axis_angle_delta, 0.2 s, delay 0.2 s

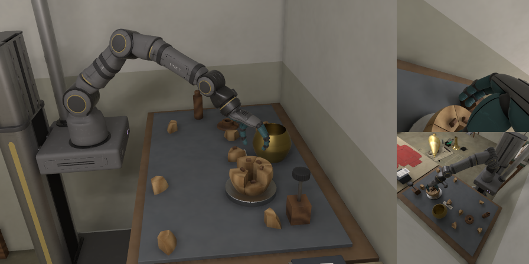R 608 -275 148, 16 -3 -99, 74 -66 13, 55, tips 12 6 105, 18 73 106, 3 73 105. Base. Camera 419 -1230 694, 2 89 -46, 100 -6 -5

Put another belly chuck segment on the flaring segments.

position: -2.0 7.2 -0.4; rotation: 0.26 -0.10 -0.96 19.6; gripper: 5.5; thumb: 0.0 -0.1 0.0; index: 0.0 0.0 0.0; middle: 0.0 0.0 0.0
